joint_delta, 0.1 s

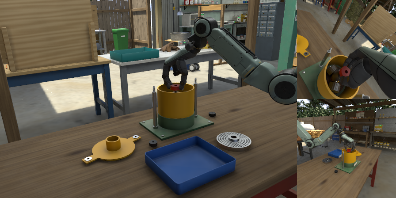R joints 0 35 94 -1 -92 1, 756 16 180, 0 0 -100, 100 -3 0, 35, tips 20 29 148, 31 82 150, 8 84 150, -14 52 67. Torso joints 625. Camera 217 865 459, 60 -74 -32, -79 -62 -4

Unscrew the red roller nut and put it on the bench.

R500508506500486500485t500514497i499493498m500491497r500500500
